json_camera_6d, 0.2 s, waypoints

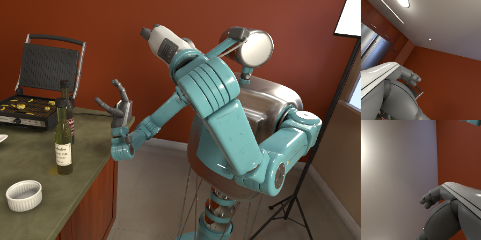R -255 -100 827, -51 -72 -47, 40 -68 61, 88, tips 15 -5 124, 21 98 126, 4 98 125. L -6 -168 517, 20 -30 94, 86 50 -2, 96, tips 15 12 123, 21 -106 124, 4 -106 125. Camera 580, 14 -91 -39
{"right": {"position": [-0.255, -0.100, 0.827], "rotation": [0.760, -0.125, -0.638, 0.404, -0.679, 0.613], "gripper": 0.088, "thumb": [0.015, -0.005, 0.124], "index": [0.021, 0.098, 0.126], "middle": [0.004, 0.098, 0.125]}, "left": {"position": [-0.006, -0.168, 0.517], "rotation": [0.463, -0.812, -0.354, 0.864, 0.503, -0.022], "gripper": 0.096, "thumb": [0.015, 0.012, 0.123], "index": [0.021, -0.106, 0.124], "middle": [0.004, -0.106, 0.125]}}

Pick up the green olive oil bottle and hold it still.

{"right": {"position": [-0.280, -0.066, 0.834], "rotation": [0.720, -0.362, -0.592, 0.173, -0.732, 0.659], "gripper": 0.088, "thumb": [0.015, -0.005, 0.124], "index": [0.021, 0.098, 0.125], "middle": [0.004, 0.099, 0.125]}, "left": {"position": [-0.006, -0.168, 0.517], "rotation": [0.463, -0.812, -0.354, 0.864, 0.502, -0.022], "gripper": 0.096, "thumb": [0.015, 0.012, 0.123], "index": [0.021, -0.106, 0.124], "middle": [0.004, -0.106, 0.125]}}
